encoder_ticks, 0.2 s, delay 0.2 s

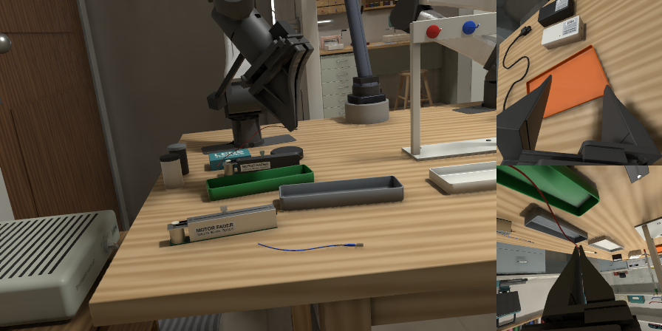R joints -9 -12 126 41 58 -51, 354 -283 95, 44 47 -77, -75 66 -3, 3. L joints -34 -63 165 31 58 109, 288 303 107, 81 -9 -58, -48 -66 -57, 75. Camera 991 -452 231, -95 15 -28, 19 98 -11
1950,1906,3479,2518,2711,1468,3,1661,1329,3930,2399,2712,3290,75

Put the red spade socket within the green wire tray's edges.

1948,1923,3489,2510,2692,1441,0,1661,1329,3930,2399,2712,3290,75
